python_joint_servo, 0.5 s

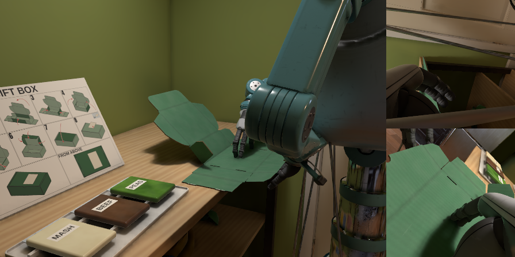R joints 39 27 -59 77 81 -62 -70, 402 -89 814, 0 3 -100, -14 99 3, 96, tips 16 -13 123, 21 106 124, 5 106 124. L joints 7 45 -81 118 -36 -34 12, 213 67 802, 59 -2 -81, -6 100 -6, 62, tips 15 -8 124, 22 -86 125, 5 -85 126. Torso joints 398. Base. Camera -160 946 1181, 59 -77 -24, -80 -61 0
right.servo_j([0.675, 0.476, -1.029, 1.349, 1.411, -1.074, -1.227])
right.gripper.move(0.096)
right.move_thumb(0.016, -0.013, 0.123)
right.move_index(0.021, 0.106, 0.124)
right.move_middle(0.005, 0.106, 0.124)
left.servo_j([0.116, 0.780, -1.417, 2.058, -0.632, -0.601, 0.215])
left.gripper.move(0.062)
left.move_thumb(0.015, -0.008, 0.124)
left.move_index(0.022, -0.086, 0.125)
left.move_middle(0.005, -0.085, 0.126)
torso.move(0.398)
base.move(0.000, 0.000, 0.000)

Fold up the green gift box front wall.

right.servo_j([0.675, 0.454, -1.041, 1.298, 1.397, -1.066, -1.244])
right.move_thumb(0.014, -0.010, 0.124)
right.move_middle(0.003, 0.106, 0.126)
left.servo_j([0.427, 0.783, -1.482, 2.209, -0.002, -0.778, 0.105])
left.gripper.move(0.063)
left.move_index(0.021, -0.085, 0.125)
left.move_middle(0.003, -0.086, 0.125)
